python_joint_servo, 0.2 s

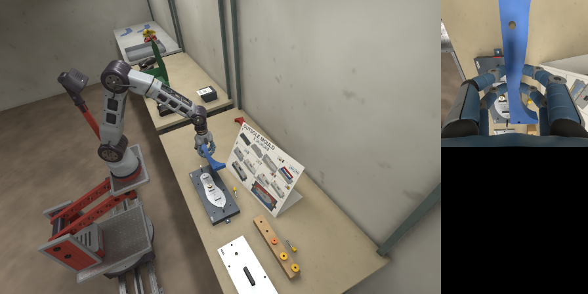R joints 23 21 114 0 45 -21, 740 -192 150, 0 0 -100, 100 -3 0, 21, tips 18 -19 146, 18 18 146, -18 13 146, -18 -18 146. Torso joints 378. Base. Camera 529 -1063 1035, 23 68 -69, 90 -42 -11
arm.servo_j([0.406, 0.371, 1.985, 0.000, 0.786, -0.372])
arm.gripper.move(0.021)
arm.move_thumb(0.018, -0.019, 0.146)
arm.move_index(0.018, 0.018, 0.146)
arm.move_middle(-0.018, 0.013, 0.146)
arm.move_ring(-0.018, -0.018, 0.146)
torso.move(0.378)
base.move(0.000, 0.000, 0.000)

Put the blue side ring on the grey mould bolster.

arm.servo_j([0.547, 0.352, 2.009, -0.002, 0.780, -0.518])
arm.gripper.move(0.006)
arm.move_thumb(0.018, 0.013, 0.129)
arm.move_index(0.018, -0.025, 0.117)
arm.move_middle(-0.018, -0.030, 0.114)
arm.move_ring(-0.018, 0.026, 0.117)
